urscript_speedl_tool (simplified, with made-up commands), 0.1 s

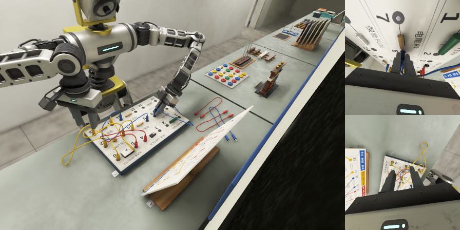R -222 424 401, 0 100 0, -98 0 21, 38. L -16 610 687, -50 81 -31, 53 0 -85, 11. Base. Camera 1470, 7 67 74, 99 -11 0

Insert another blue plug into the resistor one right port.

right: speedl(in_tool([0.000, 0.000, 0.000, 0.00, 0.00, 0.00]), a=5)
right: rq_move(168)
left: speedl(in_tool([0.000, 0.000, 0.000, 0.03, 0.04, 0.00]), a=5)
left: rq_move(195)
set_base([0.000, 0.000, 0.00])
